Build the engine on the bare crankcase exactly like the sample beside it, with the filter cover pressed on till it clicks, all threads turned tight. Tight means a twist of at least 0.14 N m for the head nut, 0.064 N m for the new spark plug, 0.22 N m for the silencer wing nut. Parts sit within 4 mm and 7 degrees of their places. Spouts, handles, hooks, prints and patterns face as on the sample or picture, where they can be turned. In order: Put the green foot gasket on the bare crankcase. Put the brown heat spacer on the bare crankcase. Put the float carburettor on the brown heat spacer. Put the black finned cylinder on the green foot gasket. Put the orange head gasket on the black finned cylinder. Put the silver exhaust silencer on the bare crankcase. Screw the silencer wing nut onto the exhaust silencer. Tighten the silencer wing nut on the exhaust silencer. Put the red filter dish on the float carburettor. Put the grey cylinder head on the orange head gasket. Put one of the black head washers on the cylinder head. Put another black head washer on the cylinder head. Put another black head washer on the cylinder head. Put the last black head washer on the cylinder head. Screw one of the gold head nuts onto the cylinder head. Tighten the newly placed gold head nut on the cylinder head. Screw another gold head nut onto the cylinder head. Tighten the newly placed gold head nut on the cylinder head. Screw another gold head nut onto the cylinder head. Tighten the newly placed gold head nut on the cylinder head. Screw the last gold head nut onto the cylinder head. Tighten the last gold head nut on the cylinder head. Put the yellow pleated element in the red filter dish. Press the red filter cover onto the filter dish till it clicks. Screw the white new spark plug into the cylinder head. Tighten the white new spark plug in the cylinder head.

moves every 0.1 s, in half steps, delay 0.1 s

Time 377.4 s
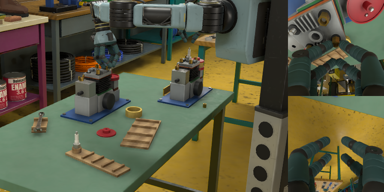C519 R556609788507596529402500522019t519482631i519517631m481517631r481483631e629552769 L468617684516596476582500557008t519512631i519488630m481494628r481507628e485558625

L485498496498646501500
L483498500499646498500
L485498503499646498500
L485498506500646500500
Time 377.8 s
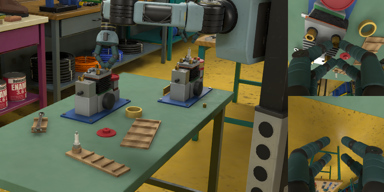C519 R556609788507596529403500522019t519482631i519517631m481517631r481483631e629553769 L464617683490596473594500466008t519512631i519487631m481494628r481507628e485555623

L488498511500646500500
L492498513500638500500
L497498510500598500500
L499498506500554500500
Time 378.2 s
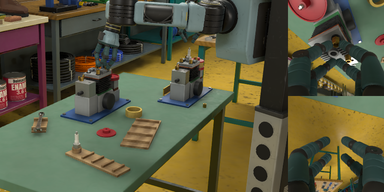C519 R556609788507596529402500522019t519482631i519517631m481517631r481483631e629553769 L462617685474596486547500412008t519512631i519487631m481494628r481507628e485555617

hold
hold
hold
hold
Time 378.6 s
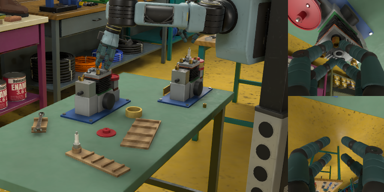C519 R556609788507596529402500522019t519482631i519517631m481517631r481483631e629553769 L461617686472596493525500403008t519512631i519487631m481494628r481507628e485555615

L502496499500494500500t499493497i501511496m500504498r500495498
L503492498500482500500t500497499i500505498m500502499r500498499
L505488494500450500500t500501500i500499500m500499500r500501500e499492523
L506488491500418500500t500503500i500497500m500497500r500503500e499494536
L509490488500394500500t500504500i500495500m500495500r500504500e499498543
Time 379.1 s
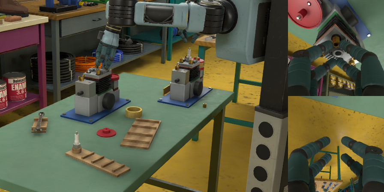C519 R556609788507596529402500522019t519482631i519517631m481517631r481483631e629553769 L461617686473596490535500406010t519513631i519487631m481494629r481508628e485555616

L512498489500384500500i500497500m500496500r500503500e501504542
L513504490501380502500t500503500m500494501r500505501e501508539
L514510492498386501500m500494502r500505502e502512536
L511508494498418501500i500499500m500494502r500505502e502510526
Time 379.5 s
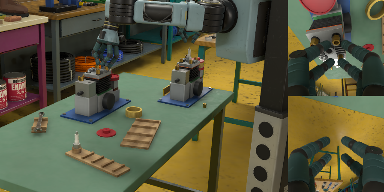C519 R556609788507596529402500522019t519482631i519517631m481517631r481483631e629552769 L463616684486596475588500453017t519517631i519483631m481488629r481512629e485555623

Lr500504502e502504516
Lm500497501
hold
hold
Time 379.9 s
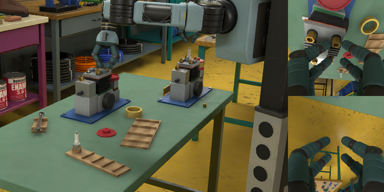C519 R556609788507596529402500522019t519482631i519517631m481517631r481483631e629553769 L464617683494595471598500478018t519517631i519483631m481484631r481516631e485555625

Lr500501500
Lt499495500i500504500m500504500r500495500
L503500498500498500500
Lt500494500i500504500m500505500
L502500499503500500500t500497500i500504500r500497500
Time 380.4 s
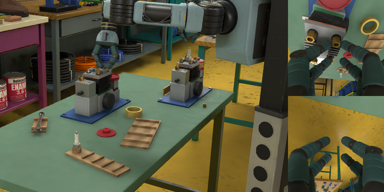C519 R556609788507596529402500522019t519482631i519517631m481517631r481483631e629553769 L464617683494595471598500478013t518514631i519485631m481485631r481514631e485555625

L502500499503504500500t500497499i500504499m500503499r500496499
Lt500494497i500508497m500507497r500492497
L499498498500524500500t500492496i500512495m500510495r500489495
L496498501498556501500
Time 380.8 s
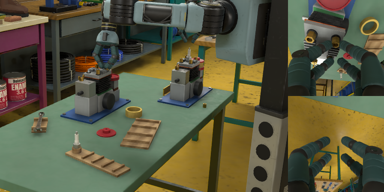C519 R556609788507596529402500522019t519482631i519517631m481517631r481483631e629553769 L465617683493596472597500477009t518512631i519486631m481489630r481509630e485555624

L492498503498588501500t500491497i500513495m500508497r500493497
L491498504500604500500
L490498507500610500500
L493498510500610500500
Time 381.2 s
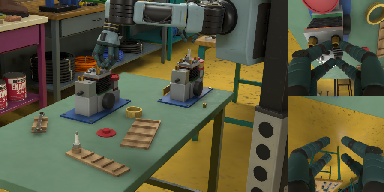C519 R556609788507596529402500522019t519482631i519517631m481517631r481483631e629553769 L463617684481596478575500434008t519511631i519487631m481494629r481506629e485555620

L497498510500592500500
L499498506500558500500
Lt500492497i500511496m500505498r500494498
Lt500493497r500495498
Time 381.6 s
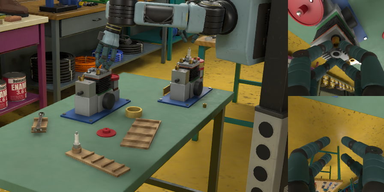C519 R556609788507596529402500522019t519482631i519517631m481517631r481483631e629553769 L462617686473596489538500408008t519511631i519487631m481494629r481506629e485555616

Li500510496m500504498
Lr500496498
Lt500495498i500507497m500502499r500497499
L502496499500494500500t500498499i500502499m500501499r500499499
L503492498500482500500t500501500i500499500m500499500r500501500
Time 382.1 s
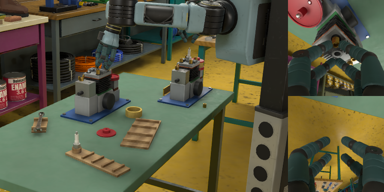C519 R556609788507596529402500522019t519482631i519517631m481517631r481483631e629553769 L461617686473596490535500406009t519512631i519487631m481493629r481506629e485555616

L505490494500450500500t500503500i500497500m500497500r500503500
L507488490500416500500t500505500i500495500m500495500r500505500
L510492490500392500500i500496500m500496500e501494542
L512496489500382500500i500499500m500495501r500506501e501498542
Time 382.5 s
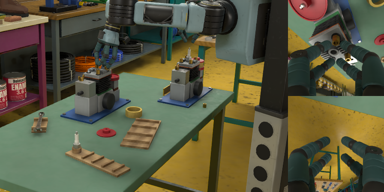C519 R556609788507596529403500522019t519482631i519517631m481517631r481483631e629553769 L462616684479596480569500427018t519516631i519483631m481489629r481510629e485555620

L514498492500380500500m500495502r500506502
L515502494500384500500r500505502
L512508496498418501500m500497501r500504501
L509514498498456501500m500498501
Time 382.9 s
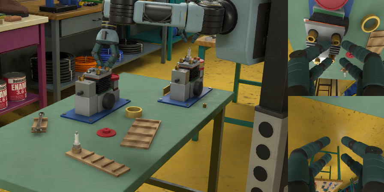C519 R556609788507596529402500522019t519482631i519517631m481517631r481483631e629553769 L464616683494596472598500478018t519517631i519483631m481485631r481515631e485555624

L504512499i500499500r500502500
hold
Lm500499500
hold
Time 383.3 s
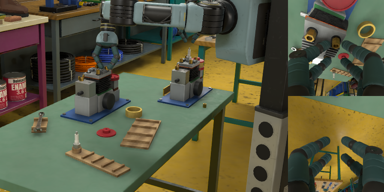C519 R556609788507596529402500522019t519482631i519517631m481517631r481483631e629553769 L465618683497596471600500490019t519517631i519482631m481483631r481517631e485556625

hold
Lt500495500i500505500m500505500r500495500
L502498499500502500500
Lt500495500m500505500
Lt500495500i500505500m500505500r500495500
L502498499501502502500t500499500i500501500m500505500r500495500
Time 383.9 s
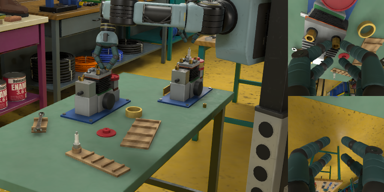C519 R556609788507596529402500522019t519482631i519517631m481517631r481483631e629553769 L465618683497596471599500489011t519513631i519486631m481487631r481513631e485556625

Lm500505500
L500500497500504500500t500500499i500500499m500505500r500495500
L500500497500506500500m500505500r500495500
L500500497500508500500t500497499i500503499m500501499r500499499
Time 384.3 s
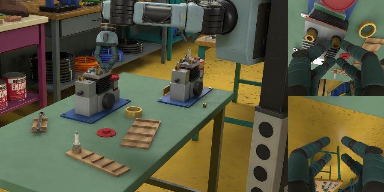C519 R556609788507596529402500522019t519482631i519517631m481517631r481483631e629553769 L465618683496596471599500488011t519513631i519486631m481493631r481508631e485556625

L502498499500510500500t500485493i500522490m500519489r500481489
L502498499500514500500t500473484i500538475m500535472r500466473
L499498498500522500500t500466477i500545461m500542459r500458460
L497498500500536500500t500468478m500541461r500459462
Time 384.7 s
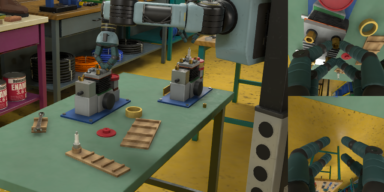C519 R556609788507596529402500522019t519482631i519517631m481517631r481483631e629553769 L465618683494596471598500481006t519511630i519488631m481495630r481505629e485556625

L496498501500550500500r500460462
L494498502500560500500
L494498502502564499500
L495496504500564500500
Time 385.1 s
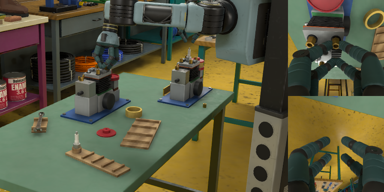C519 R556609788507596529402500522019t519482631i519517631m481517631r481483631e629553769 L463618684486596474589500454006t519510630i519489630m481496630r481505629e485556623

L495496504500564500500
L496496505500562500500
L498498504500558500500
L498496504500552500500
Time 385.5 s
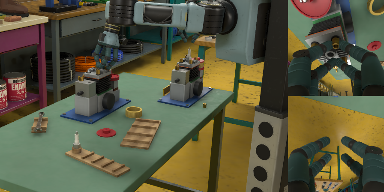C519 R556609788507596529402500522019t519482631i519517631m481517631r481483631e629553769 L462618685478596480566500425006t519510630i519489630m481496630r481505629e485555620

L499496506500546500500
L501496504500542500500
L501498504502538499500
L501498504502534499500
